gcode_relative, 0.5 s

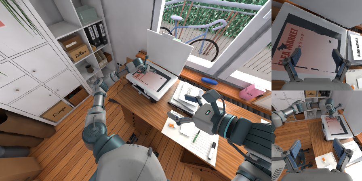R 325 2 479, 26 77 -58, 96 -23 12, 96. L 681 305 219, 65 -16 -74, 7 -96 26, 93. Base. Camera 100 44 813, 46 33 -83, 59 -81 0

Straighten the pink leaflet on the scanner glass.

T2 G91 G1 X46.6 Y-4.5 Z-23.2 A13.1 B3.7 C-10.2 S94.7
